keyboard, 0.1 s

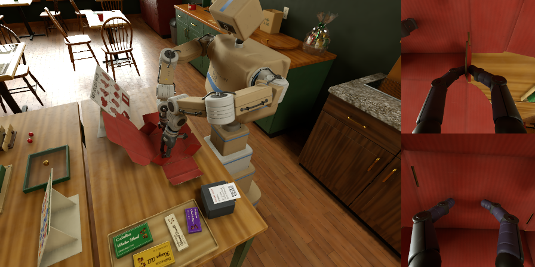R -168 806 855, 0 100 -1, 44 -1 -90, 50, tips 0 -34 146, 0 33 147. L -164 743 686, -33 94 -2, 39 12 -91, 0, tips 0 7 146, 0 -7 146. Base. Camera 825, 1 66 75, 100 -2 0

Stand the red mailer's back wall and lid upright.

R> z16 L> d7 f4 w3
